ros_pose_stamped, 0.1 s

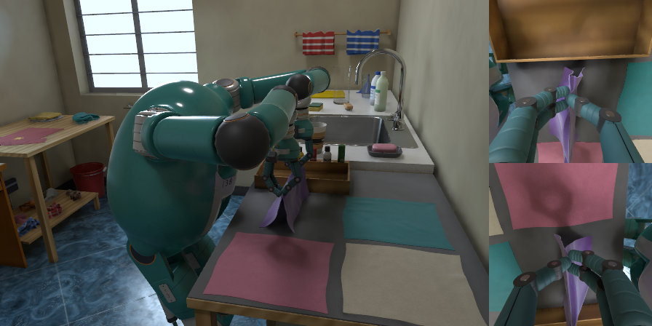R 324 -112 111, -1 1 -100, -100 3 1, 0, tips 0 -7 143, 12 5 143, -12 2 145. L 333 75 111, 0 0 -100, 100 -3 0, 0, tips 0 2 143, 12 -9 145, -12 -10 145. Base. Camera 516 -1000 524, -29 89 -35, 95 30 -4
right_pose: {position: {x: 0.3242, y: -0.1118, z: 0.1106}, orientation: {x: 0.697, y: -0.717, z: -0.006, w: 0.002}}
right_gripper: {position: 0.0000}
right_thumb: {thumb_x: 0.0000, thumb_y: -0.0075, thumb_z: 0.1426}
right_index: {index_x: 0.0115, index_y: 0.0046, index_z: 0.1434}
right_middle: {middle_x: -0.0115, middle_y: 0.0016, middle_z: 0.1449}
left_pose: {position: {x: 0.3330, y: 0.0745, z: 0.1111}, orientation: {x: -0.719, y: -0.695, z: 0.000, w: 0.003}}
left_gripper: {position: 0.0000}
left_thumb: {thumb_x: 0.0000, thumb_y: 0.0018, thumb_z: 0.1430}
left_index: {index_x: 0.0115, index_y: -0.0093, index_z: 0.1453}
left_middle: {middle_x: -0.0115, middle_y: -0.0103, middle_z: 0.1452}
base: {forward: 0.0000, left: 0.0000, turn_left: 0.000}

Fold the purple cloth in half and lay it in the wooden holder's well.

right_pose: {position: {x: 0.3252, y: -0.1117, z: 0.1273}, orientation: {x: 0.696, y: -0.718, z: -0.007, w: 0.002}}
right_gripper: {position: 0.0002}
right_thumb: {thumb_x: 0.0000, thumb_y: 0.0044, thumb_z: 0.1364}
right_index: {index_x: 0.0115, index_y: -0.0022, index_z: 0.1403}
right_middle: {middle_x: -0.0115, middle_y: -0.0099, middle_z: 0.1393}
left_pose: {position: {x: 0.3331, y: 0.0756, z: 0.1277}, orientation: {x: -0.719, y: -0.695, z: 0.000, w: 0.004}}
left_thumb: {thumb_x: 0.0000, thumb_y: -0.0106, thumb_z: 0.1358}
left_index: {index_x: 0.0115, index_y: 0.0023, index_z: 0.1406}
left_middle: {middle_x: -0.0115, middle_y: -0.0007, middle_z: 0.1409}
base: {forward: 0.0000, left: 0.0000, turn_left: 0.001}
